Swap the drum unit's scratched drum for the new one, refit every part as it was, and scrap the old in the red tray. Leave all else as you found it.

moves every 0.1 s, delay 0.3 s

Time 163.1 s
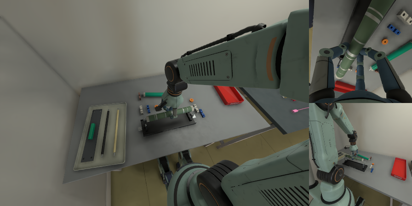C556 R523613318500600500477500597019t500462649i507502646m494503646e552502252 E486556

R509498506500504500500
R520497512500509500500
R531498519500513500500
R540499524500517500500
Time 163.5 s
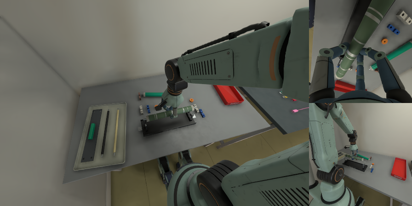C556 R523613319500600500478500597019t500462649i507502646m494503646e552502252 E486556

R544500527500518500500
R545501528500518499500
R545501528500519499500
R546501528500519499500
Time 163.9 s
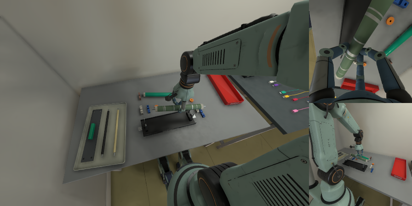C556 R538612327499600500499500600019t500462649i507502646m494503646e550502254 E486556

R545502527500518499500
R545502528501519499500
R545502528501519499500
R545503528500519499500
